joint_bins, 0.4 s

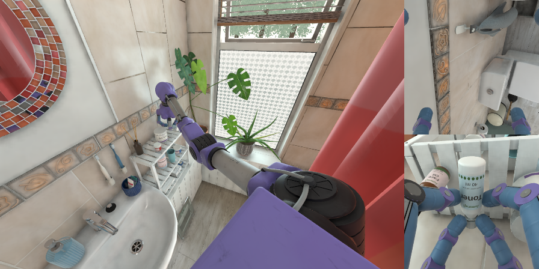R joints 64 13 50 44 -121 -35, 823 -437 487, 27 -10 -96, 41 91 2, 32, tips 0 -31 177, 28 2 177, 1 21 173, -24 0 175. L joints 41 128 139 -87 96 -98, 351 371 754, 41 15 -90, -22 -94 -25, 195, tips 0 110 179, 110 0 179, 0 -110 179, -110 0 179. Head -43 35. Camera 84 -60 971, 60 -55 -58, -68 -73 0

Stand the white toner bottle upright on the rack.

97 146 183 166 137 129 22 128 128 128 128 127 128 128 128 128 127 129 129 128 128 128 128 128 128 255 128 128 128 128 128 128 128 128 128 128 128 128 128 128
